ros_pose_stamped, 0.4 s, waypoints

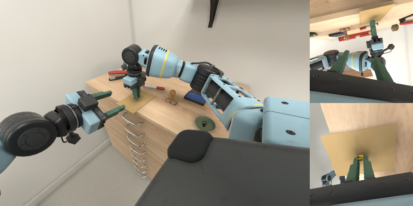R 563 -412 29, 1 0 -100, 8 -100 0, 11. L 484 -237 140, 7 -97 -25, 91 -4 41, 60. Camera 187 -69 378, 47 -63 -62, -80 -60 0
right_pose: {position: {x: 0.5635, y: -0.4123, z: 0.0295}, orientation: {x: -0.999, y: -0.040, z: -0.003, w: 0.002}}
right_gripper: {position: 0.0112}
left_pose: {position: {x: 0.4842, y: -0.2365, z: 0.1403}, orientation: {x: 0.652, y: 0.445, z: -0.311, w: 0.529}}
left_gripper: {position: 0.0602}

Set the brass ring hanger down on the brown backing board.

right_pose: {position: {x: 0.5646, y: -0.4128, z: 0.0137}, orientation: {x: -0.999, y: -0.039, z: -0.005, w: 0.005}}
right_gripper: {position: 0.0000}
left_pose: {position: {x: 0.4841, y: -0.2366, z: 0.1401}, orientation: {x: 0.652, y: 0.447, z: -0.310, w: 0.528}}
